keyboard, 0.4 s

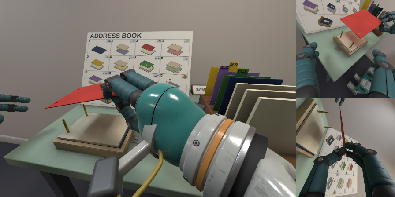R -55 85 179, -67 4 74, -15 -99 -9, 0, tips 0 -6 144, 12 6 146, -12 6 146. L -284 125 198, 79 43 44, 57 -26 -77, 126, tips 0 75 145, 12 -74 147, -12 -74 147. Base. Head 6 27. Camera 231, 0 45 89, 100 0 0

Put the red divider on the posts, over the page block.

R> a1 f14 s1 e1
